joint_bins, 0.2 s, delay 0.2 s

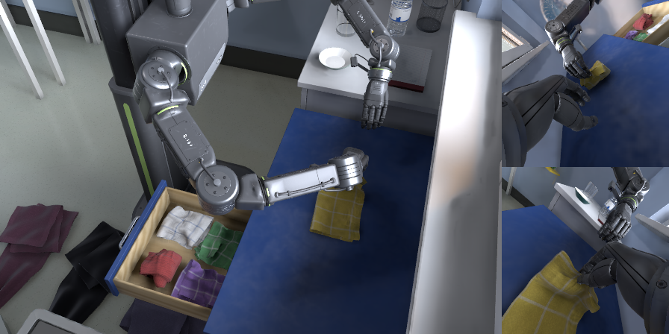R joints 66 43 -69 81 114 -63 -62, 553 -126 189, 2 20 -98, 7 98 20, 0, tips 11 33 105, 15 46 106, 3 45 106, -11 38 103, -23 40 91. L joints 99 30 -115 77 -31 43 110, 569 38 223, 1 -18 -98, -6 98 -19, 29, tips 13 -18 105, 18 -61 105, 3 -61 106, -11 -61 102, -23 -62 92. Torso joints 566. Base. Camera 606 -992 1217, -23 60 -77, 95 32 -3

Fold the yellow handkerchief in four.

122 134 134 117 146 121 107 0 128 128 128 128 128 128 128 128 128 128 128 128 128 128 128 125 120 129 128 128 119 132 93 128 128 128 128 128 128 128 128 128 128 128 128 128 128 128 128 128 128 128
